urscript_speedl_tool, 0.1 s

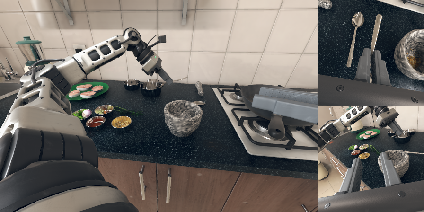R 178 104 200, -70 11 70, 71 0 71, 32. L 43 195 525, 69 72 -2, -7 3 -100, 5. Camera 337, 0 51 86, 100 0 0

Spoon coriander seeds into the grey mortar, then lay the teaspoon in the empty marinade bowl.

speedl(in_tool([0.000, 0.000, 0.000, 0.00, 0.00, 0.00]), a=5) # right
rq_move(180) # right
speedl(in_tool([-0.070, -0.213, 0.004, 0.56, 0.09, -0.61]), a=5) # left
rq_move(255) # left
